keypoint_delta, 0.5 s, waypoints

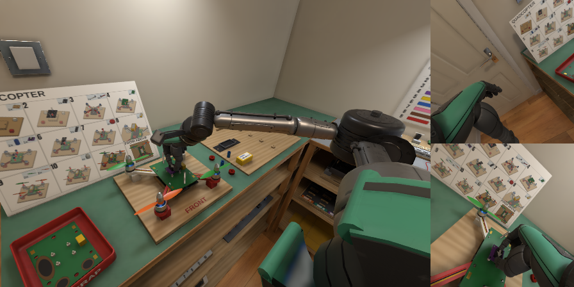R -95 358 433, -1 100 1, -68 -1 73, 7, tips 15 32 124, 16 61 125, 7 45 63, -10 43 56, -22 42 51. L -464 217 -37, -1 100 1, 71 1 -71, 96, tips 15 12 123, 21 -106 124, 4 -106 125, -13 -107 122, -28 -104 102. Base. Head -46 26. Camera 1303, 5 52 85, 99 -10 0

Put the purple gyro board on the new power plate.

R503500497495501505504501496t501511497i501489497m500500500r500500500l500500500 L500500500 B500500500 E501500
